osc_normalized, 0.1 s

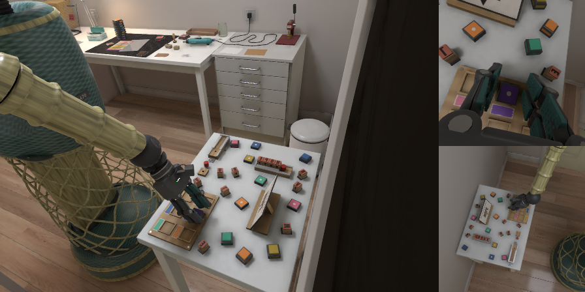R 712 -198 811, 54 -4 -84, -6 -100 0, 44. Base. Camera 991 -583 1427, -33 70 -64, 93 35 -10

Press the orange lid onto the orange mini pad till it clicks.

[0.000, 0.000, 0.000, 0.000, 0.000, 0.000, 0.23, 0.000, 0.000, 0.000]
